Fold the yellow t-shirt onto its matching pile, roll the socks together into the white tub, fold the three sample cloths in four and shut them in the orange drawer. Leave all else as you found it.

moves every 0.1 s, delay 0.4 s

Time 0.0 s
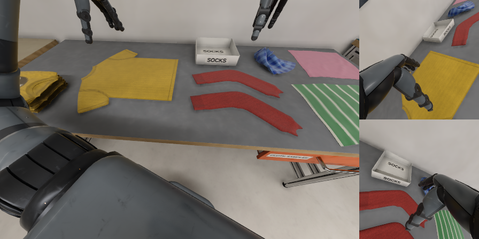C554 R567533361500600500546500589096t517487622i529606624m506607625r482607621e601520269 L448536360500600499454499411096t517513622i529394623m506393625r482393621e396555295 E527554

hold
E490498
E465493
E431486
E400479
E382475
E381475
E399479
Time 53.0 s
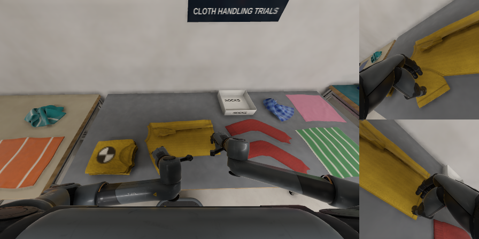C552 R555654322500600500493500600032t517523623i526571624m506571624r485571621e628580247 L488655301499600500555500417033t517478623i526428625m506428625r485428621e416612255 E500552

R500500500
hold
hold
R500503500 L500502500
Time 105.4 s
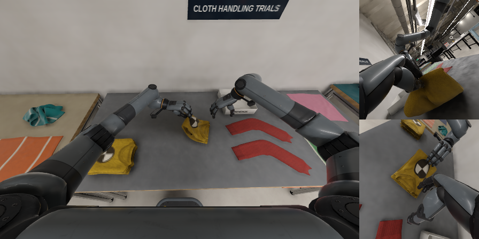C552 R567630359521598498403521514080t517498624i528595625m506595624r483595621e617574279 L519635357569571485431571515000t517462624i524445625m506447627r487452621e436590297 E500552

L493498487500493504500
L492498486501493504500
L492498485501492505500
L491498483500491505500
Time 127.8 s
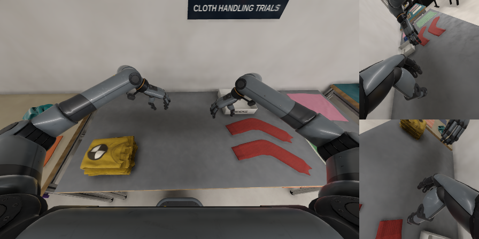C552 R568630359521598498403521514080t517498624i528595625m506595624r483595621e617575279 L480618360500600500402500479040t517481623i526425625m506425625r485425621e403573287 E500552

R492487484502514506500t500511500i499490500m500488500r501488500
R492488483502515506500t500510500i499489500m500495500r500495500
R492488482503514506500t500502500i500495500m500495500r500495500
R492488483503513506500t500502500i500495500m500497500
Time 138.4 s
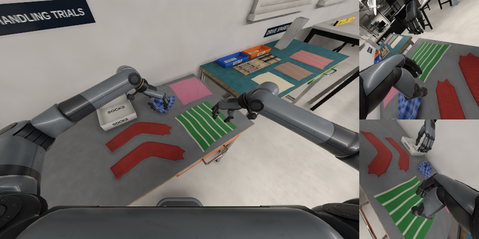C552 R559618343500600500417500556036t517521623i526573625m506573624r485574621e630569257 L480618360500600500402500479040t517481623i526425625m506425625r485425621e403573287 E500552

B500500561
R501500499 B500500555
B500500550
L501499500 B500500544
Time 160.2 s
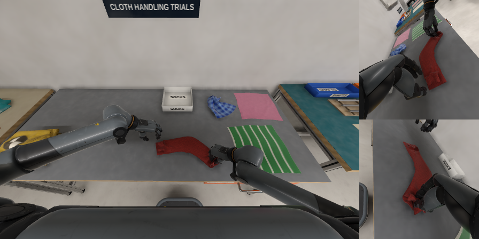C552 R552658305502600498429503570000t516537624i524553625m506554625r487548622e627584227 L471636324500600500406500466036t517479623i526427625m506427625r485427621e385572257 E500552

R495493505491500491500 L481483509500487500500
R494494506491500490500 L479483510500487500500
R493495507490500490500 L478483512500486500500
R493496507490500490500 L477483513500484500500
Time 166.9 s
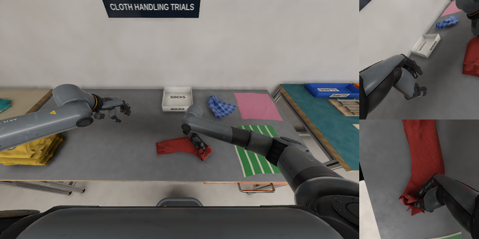C552 R537655320559557443459582540000t515540623i524554625m506557625r487552622e593594287 L438613340500600500455500411036t517479623i526427625m506427625r485427621e379544244 E500552

R499502501i501509499m500520499r499506499
R498502502500500501500i501508499m500520500
R497502503i501507500m500519501r500503500
R497502503500500501500m500518501r500501500
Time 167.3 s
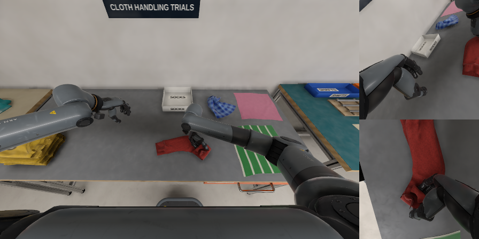C552 R537653320558558443459582541053t517508624i527580625m506575623r484582622e593594288 L438613340500600500455500411036t517479623i526427625m506427625r485427621e379544245 E500552

R497501503501500502500m500517500r500499500
R497500503501500503500m500516500r500498500
R498498502502500503500 L500500501
R499497501502500503500i500501500m500511500
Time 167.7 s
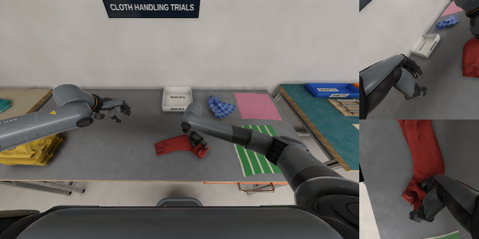C552 R536652321558559444458581542060t517508623i527586624m506583623r484587621e593594288 L438613340500600500455500410036t517479623i526427625m506427625r485427621e379544245 E500552

R500496500503500504500i500498500m500507500
R501493499505500505500i500496500m500502501
R502491498507500507500m500498501
R502490498508500508500m500492500
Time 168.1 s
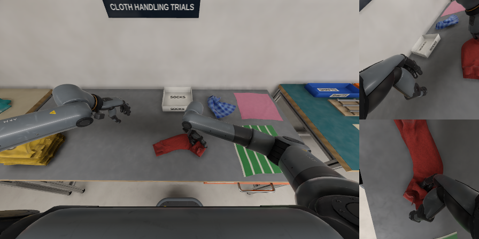C552 R535651322555564446455577545067t517508623i527589624m506593624r484585621e594594287 L438613340500600500455500411036t517479623i526427625m506427625r485427621e379544244 E500552

R502489497509500509500m500490500
R503490497510500510500m500492500
R504493497510500511500m500495500
R504495497510500511500
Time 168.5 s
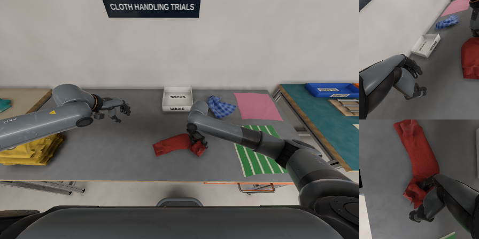C552 R535648322549573452448568551066t517508623i527586624m506595625r484585621e599593284 L438613340501600500455500411036t517479623i526427625m506427625r485427621e379544244 E500552

R504497496509500510500
R505498495509500510500
R506498494510501510500
R507499492511501511500
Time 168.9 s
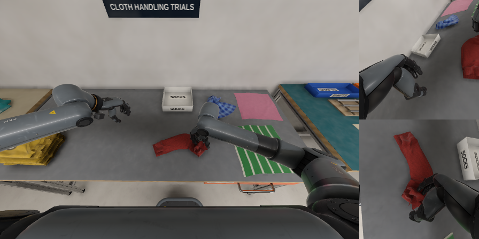C552 R536645321536586464439551560061t517508623i527585624m506586625r484585621e608592276 L438613340501600500455500411036t517479623i526427625m506427625r485427621e379544244 E500552

R508499492511500511500
R509499491511500511500
R508500491511500511500
R505500494507500507500
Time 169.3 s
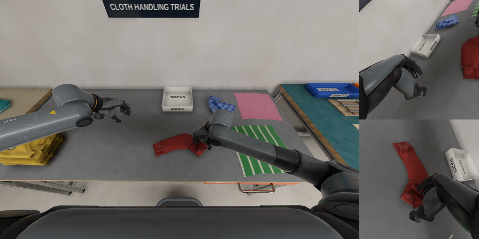C552 R538644319522595478433532567061t517508623i527585624m506585625r484585621e617591265 L438613340501600500455500411036t517479623i526427625m506427625r485427621e379544244 E500552

hold
hold
hold
hold
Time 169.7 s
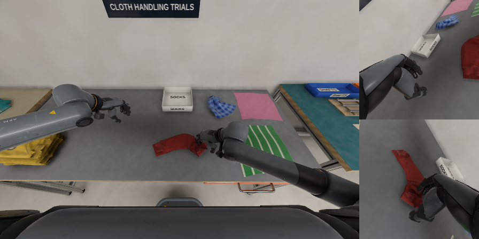C552 R540644317507600493429509570061t517508623i527585624m506585625r484585621e625587249 L438613340501600500455500411036t517479623i526427625m506427625r485427621e379544244 E500552

hold
Rt500501500i500499500r500499500
R501500500503499503500t500506500i499494500m500494500r500495500
R501500500505497506500m500490500
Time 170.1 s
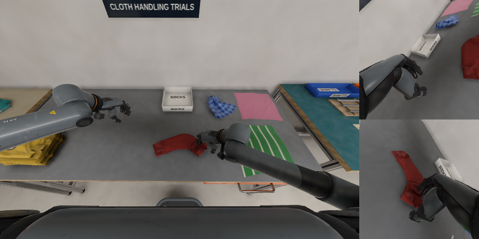C552 R541644316506600494429509570061t517508623i527585624m506585625r484585621e626586247 L438613340501600500455500411036t517479623i526427625m506427625r485427621e379544244 E500552

R502501498507497507500t500505500i499494500m500495500r500495500
R503502498509497509500t500504500i500495500m500495500r500495500
R503504498510497511500t500504500i500496500r500495500
R502505499510497511500t500504500i500497500
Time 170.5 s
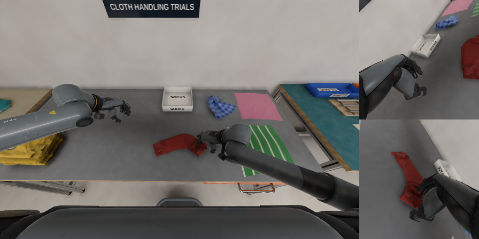C552 R541644317503600497428504570055t517511623i527582624m506582625r484582621e626586246 L438613340501600500455500411036t517479623i526427625m506427625r485427621e379544244 E500552

R502506499510497512500
R502508499510498512500t500510499i500494499m500497499
R502509499510499512500t500501500i500499500m500499500
R502509500510499512500i500501500m500501500
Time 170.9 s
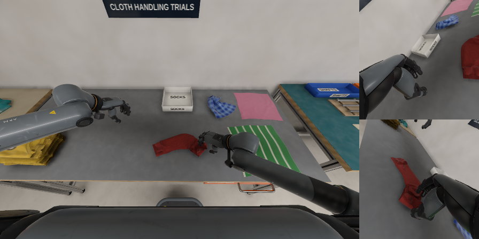C552 R541645316489599510426485565043t517516623i526576624m506575625r485577621e628583237 L438613340501600500455500411036t517479623i526427625m506427625r485427621e379544244 E500552

R502510500510499512500i500503501
R501512500509500511500
R498516501507500509500
R497518502506500507500
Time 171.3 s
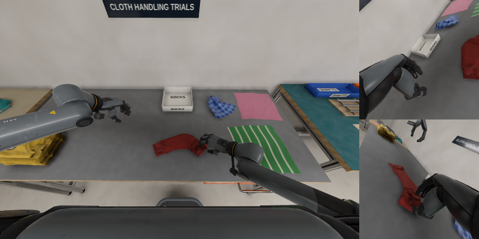C552 R541648317471593524429463559035t517521623i526573624m506574624r485576621e628582229 L438613340501600500455500411036t517479623i526427625m506427625r485427621e379544244 E500552

R498512502504500504500
hold
hold
hold
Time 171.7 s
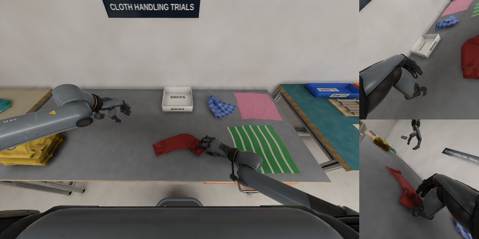C552 R541653317458584534435445553040t517519623i526575625m506575624r485576621e627585227 L438613340500600500455500411036t517479623i526427625m506427625r485427621e379544244 E500552

R499501500t500503500i500496500m500497500r500497500
R498501501t500505500i499494500m500495500r500495500
R498501502i499494500
R498502502t500504500i499494500m500495500r500495500
Rt500503500i499494500m500495500r500495500
R498501501t500503500i499494499m500495500r500495500
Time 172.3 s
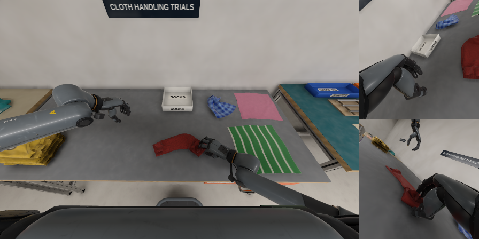C552 R540655318456582536436443552039t517519623i526574625m506575624r485575621e625588228 L438613340500600500455500411036t517479623i526427625m506427625r485427621e379544244 E500552

R498501502t500503500i499494499m500495500r500495500
R498502502t500504500i499494500m500495500r500495500
R498501501m500495500r500495500
R498501501t500504500i500496500m500495500r500495500
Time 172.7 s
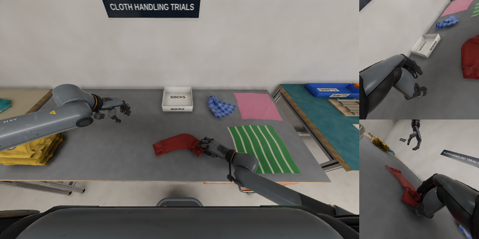C552 R539656318456582536436443552026t517524623i525566625m506568624r485569621e625589228 L438613340500600500455500411036t517479623i526427625m506427625r485427621e379544244 E500552

R498501502500501500500t500504500i499494500m500495500r500495500
Rt500504500m500495500r500495500
R498501501t500505500i499494500m500495500r500495500
R498502501t500505500i499493499m500495500r500495500
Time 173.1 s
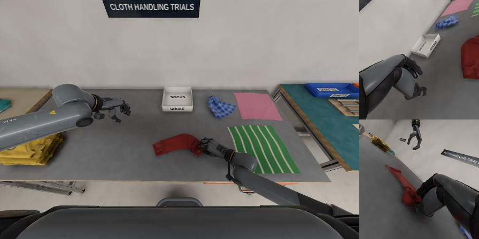C552 R538657319456582536436443552016t517528623i525559625m506562625r486562621e624590229 L438613340500600500455500411036t517479623i526427625m506427625r485427621e379544244 E500552

R498502502t500506500i499493499m500495500r500495500
R498502502t500507499m500494499r500495500
Rt500503499i500497499m500494499r500495500
Rt502517495i499489496m500495497r500496500
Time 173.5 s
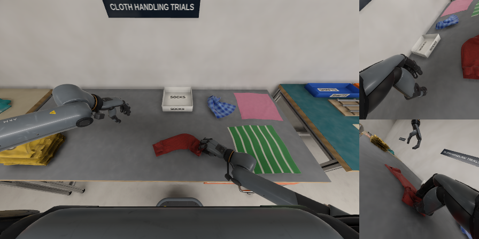C552 R538657320456582537437443552007t517532624i524554626m506556625r487556621e623591229 L438613340500600500455500411036t517479623i526427625m506427625r485427621e379544244 E500552

Rt504530488i498481492m500492495
Rt506540480i498475488m500489493
hold
hold
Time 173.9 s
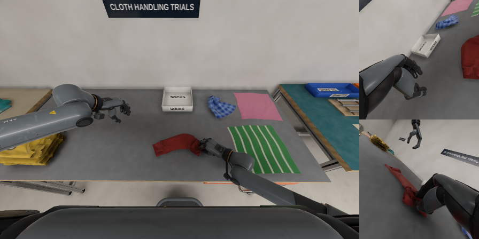C552 R537657321456582537437443552003t516533624i524553626m506552625r487550621e623592229 L438613340500600500455500411036t517479623i526427625m506427625r485427621e379544244 E500552

Rt507538481
Ri498475488
hold
Rm500488494
Rt507538481
hold
R500500500499500499500
R500498501497499497500
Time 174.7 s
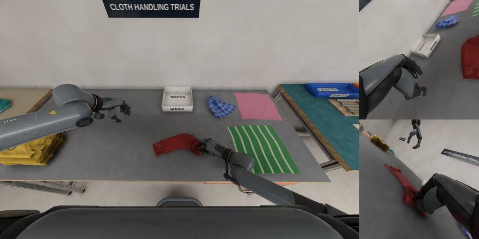C552 R537658320456582537437443552000t515536624i524551625m506551625r487548621e623592229 L438613340500600500455500411036t517479623i526427625m506427625r485427621e379544244 E500552

R499496501496498495500
R499494501495497494500
R498493502494497493500
R497492502493497491500
R497492502493496491500
R496492502493496490500
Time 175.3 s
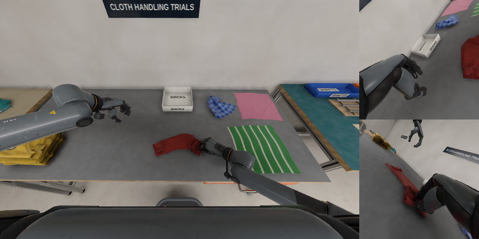C552 R537657321459585533434447553000t515536624i524551625m506551625r487548621e624591231 L438613340500600500455500411036t517479623i526427625m506427625r485427621e379544244 E500552

R496492503492496489500
R495493503492495488500
R495493503492494488500
R493493503491494487500
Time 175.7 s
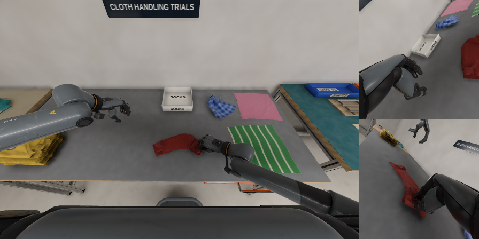C552 R536654321469592523426461554000t515536624i524551625m506551625r487548621e626586238 L438613340500600500455500410036t517479623i526427625m506427625r485427621e379544244 E500552

R492492504491493486500
R491492504492493485500
R489493504492493485500
R488495505492492484500
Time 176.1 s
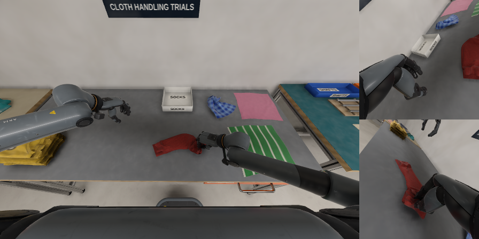C552 R535651321484598510417481552000t515536624i524550625m506550625r487548621e627581250 L438613340500600500455500410036t517479623i526427625m506427625r485427621e379544244 E500552

R488497505493492484500
R489498504493493485500
R489500504494493485500
R489501505495493485500
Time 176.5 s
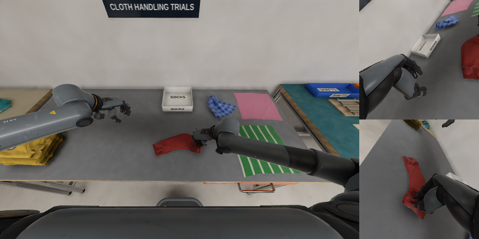C552 R532649323506600497411506544000t515536624i524550625m506550625r487548621e623579265 L438613340500600500455500410036t517479623i526427625m506427625r485427621e379544244 E500552

R489501504495493486500
R489501504496493486500
R490502504497493486500
R491502503497494487500
